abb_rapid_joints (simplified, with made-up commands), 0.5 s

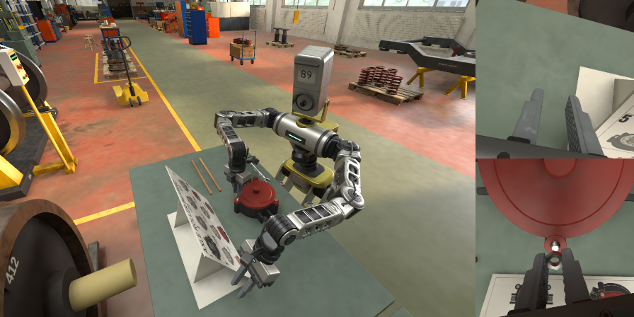R joints 101 10 -92 79 -79 92 -115, 462 5 123, 0 0 -100, -7 100 0, 16. L joints 87 33 -66 46 -107 69 0, 706 319 149, 56 -10 -82, -18 -98 0, 26. Torso joints 357. Base. Camera 888 539 774, -51 -64 -58, -78 62 0
T_ROB_R: MoveAbsJ [100.9,10.4,-91.7,79.3,-79.4,92.3,-115.3], v10, fine, tool0;
T_ROB_R: g_MoveTo 16.3;
T_ROB_L: MoveAbsJ [87.4,33.1,-66.4,45.6,-107.3,69.1,-0.4], v10, fine, tool0;
T_ROB_L: g_MoveTo 25.6;
Set_torso [356.8];
Set_base [0.0,0.0,0.0];

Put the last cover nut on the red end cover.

T_ROB_R: MoveAbsJ [98.5,10.6,-93.1,80.4,-81.4,89.9,-114.5], v60, fine, tool0;
T_ROB_R: g_MoveTo 12.6;
